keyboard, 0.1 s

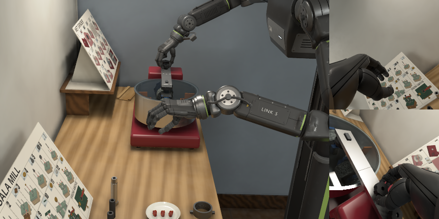R 33 549 1715, 2 100 2, -90 2 -43, 23, tips 13 24 103, 20 61 105, 5 58 104, -8 33 51, -18 33 46. L 2 491 997, -58 82 -2, 82 58 2, 22, tips 12 -22 104, 18 -57 106, 3 -57 106, -11 -58 102, -23 -59 92. Base. Camera 795, 2 40 91, 100 -5 0

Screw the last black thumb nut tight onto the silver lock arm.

R> e10 x15 index 0 -1 0 little -1 0 -1
